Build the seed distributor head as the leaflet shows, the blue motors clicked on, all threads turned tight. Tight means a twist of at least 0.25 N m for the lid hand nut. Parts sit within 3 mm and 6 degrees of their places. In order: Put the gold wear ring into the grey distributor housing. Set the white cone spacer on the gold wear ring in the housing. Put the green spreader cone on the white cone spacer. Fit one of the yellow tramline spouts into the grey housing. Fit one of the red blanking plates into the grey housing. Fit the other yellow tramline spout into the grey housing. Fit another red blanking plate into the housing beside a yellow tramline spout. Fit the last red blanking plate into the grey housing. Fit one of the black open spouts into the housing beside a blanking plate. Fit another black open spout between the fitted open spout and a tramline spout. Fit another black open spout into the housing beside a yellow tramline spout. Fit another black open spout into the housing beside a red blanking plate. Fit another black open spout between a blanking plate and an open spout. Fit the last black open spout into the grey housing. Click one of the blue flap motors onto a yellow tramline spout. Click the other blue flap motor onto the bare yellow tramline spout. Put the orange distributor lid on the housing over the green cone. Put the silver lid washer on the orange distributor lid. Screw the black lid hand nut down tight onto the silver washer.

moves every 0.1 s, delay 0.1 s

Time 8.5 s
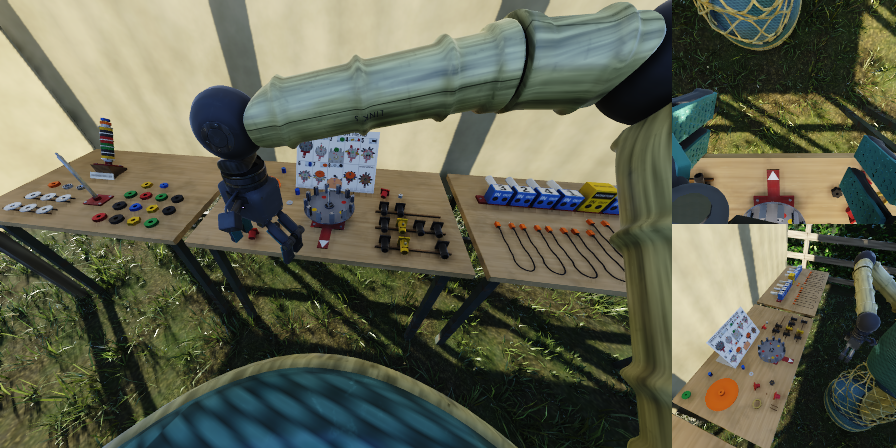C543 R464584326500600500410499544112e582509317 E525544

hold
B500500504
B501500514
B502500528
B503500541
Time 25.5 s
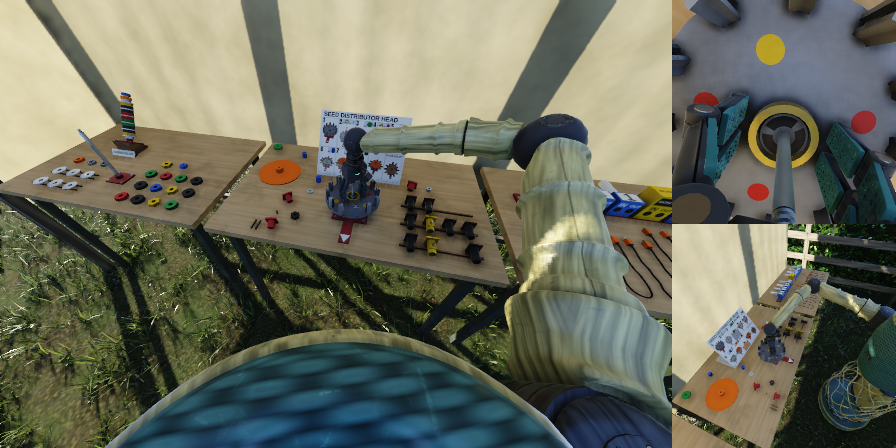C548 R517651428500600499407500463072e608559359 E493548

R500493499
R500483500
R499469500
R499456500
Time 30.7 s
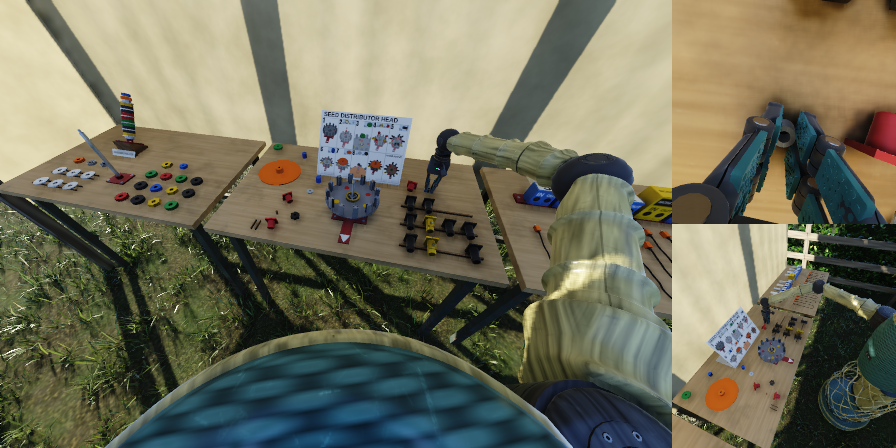C548 R610666458500600500408500540014e631573345 E493548

R497489499
R490476497
R481463493
R465453488
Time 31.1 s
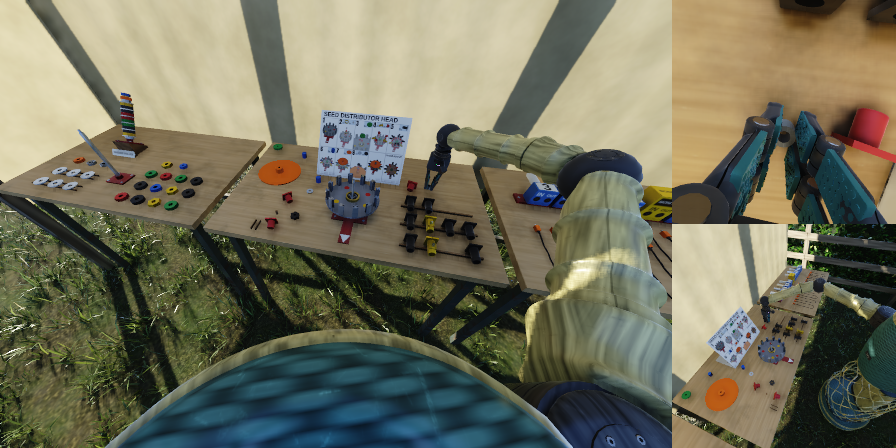C548 R607659457500600500408499540014e632570344 E493548

R450449482
R439448479
R433448478
R431448477
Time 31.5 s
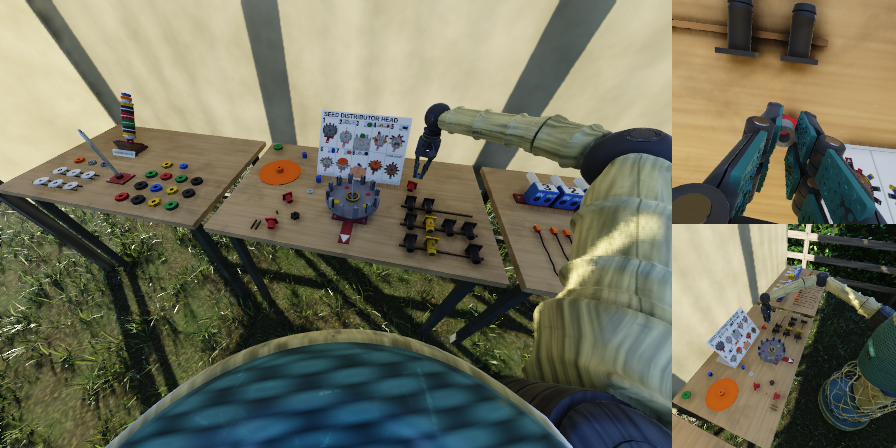C548 R585638450500600501408500540014e634559342 E493548

R430449477e486478506
R430456477e481481510
R430466477
R430480477
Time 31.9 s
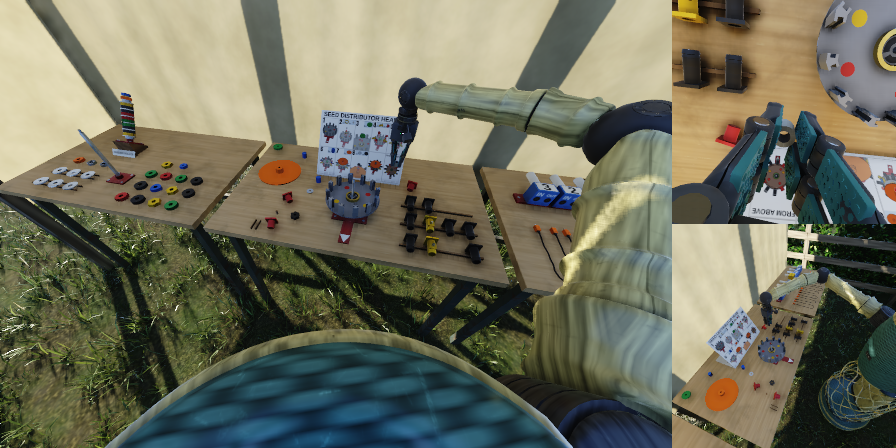C548 R555617440500600501408500540014e628548344 E493548

R431492477
R436503478
R444511481
R459519486
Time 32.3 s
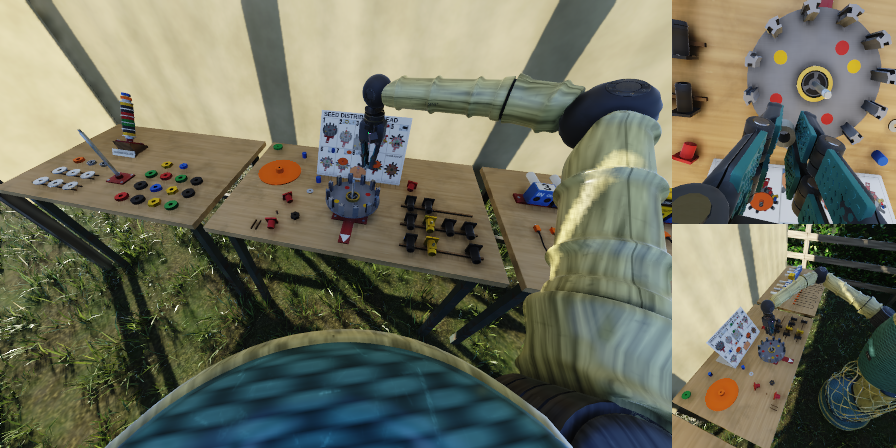C548 R527615431500600500408500540014e617542351 E493548

R474522492
R488518496
R496510498
R499504499
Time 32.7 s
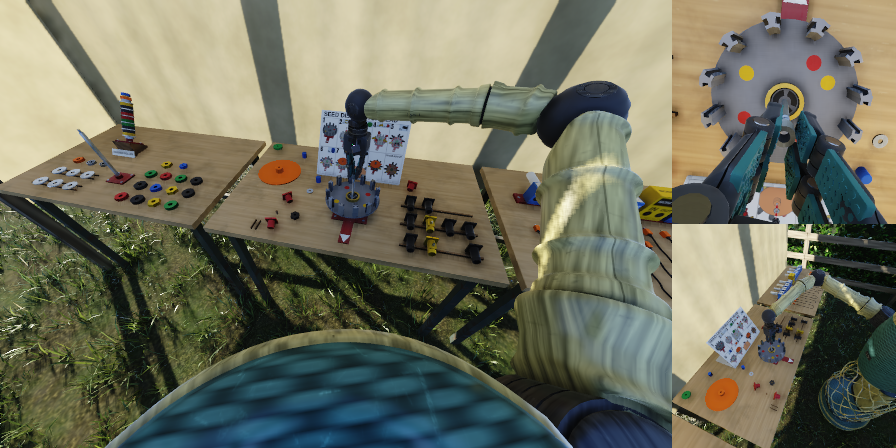C548 R517623428500600500408500540014e610544355 E493548

hold
hold
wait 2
R500500500
R500502500
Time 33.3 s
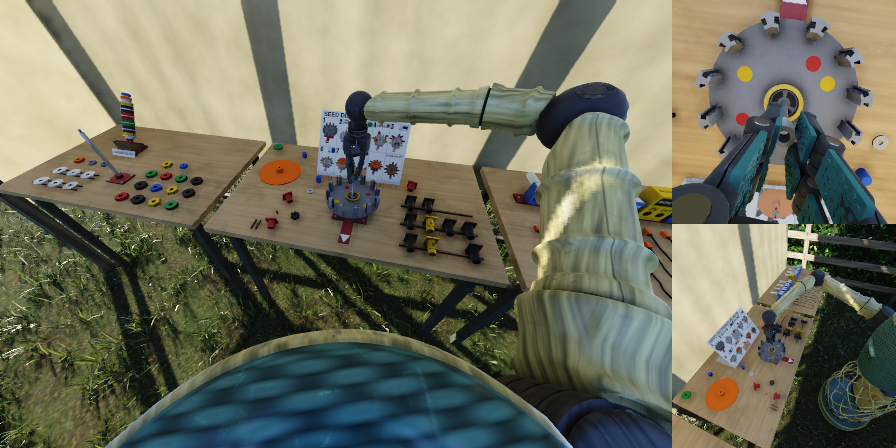C548 R517624428499600500408499540014e610545355 E493548

R499504499
R499505499
R499505500
R500505500
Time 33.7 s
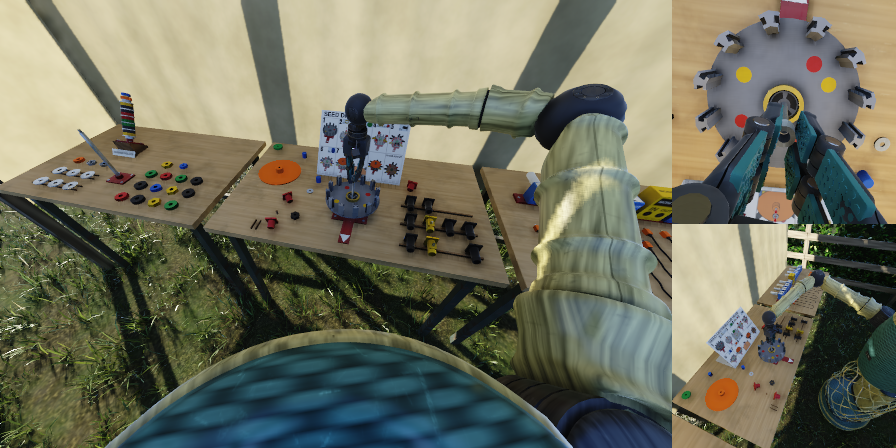C548 R517625428499600500408499540014e610545355 E493548

R500504500
hold
hold
hold
R499502499
